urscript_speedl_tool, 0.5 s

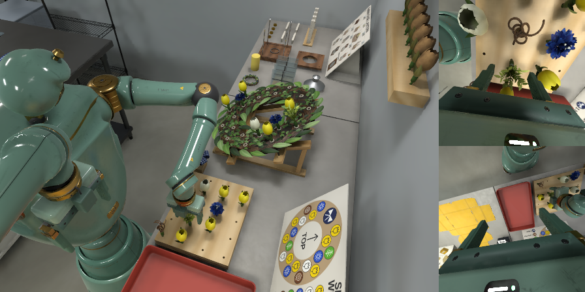R -273 539 285, 0 100 0, 35 0 94, 110. L -114 897 483, 0 100 0, 94 0 -33, 70. Base. Camera 971, -1 75 67, 100 1 0

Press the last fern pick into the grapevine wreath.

speedl(in_tool([0.000, 0.000, 0.000, 0.00, 0.00, 0.00]), a=5) # right
rq_move(0) # right
speedl(in_tool([-0.001, 0.001, 0.001, 0.00, 0.00, 0.00]), a=5) # left
rq_move(115) # left
set_base([0.000, 0.000, 0.000])
